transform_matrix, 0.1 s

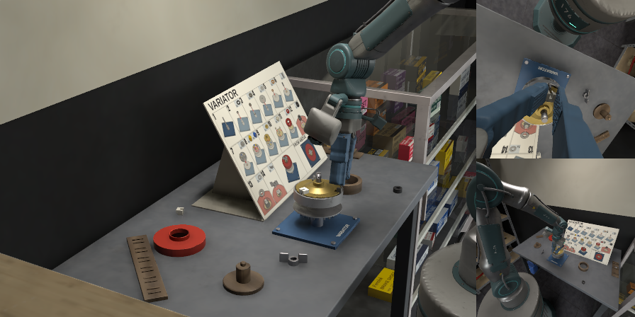R 389 41 131, -8 19 -98, -35 91 21, 14. Base. Camera -420 1112 719, 67 -64 -38, -70 -72 -1
matrix: -0.934 -0.350 -0.075 0.389 -0.358 0.913 0.195 0.041 0.001 0.209 -0.978 0.131; gripper: 0.014
base: 0.000 0.000 0.000

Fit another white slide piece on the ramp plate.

matrix: -0.937 -0.343 -0.075 0.389 -0.351 0.916 0.195 0.042 0.001 0.209 -0.978 0.131; gripper: 0.000
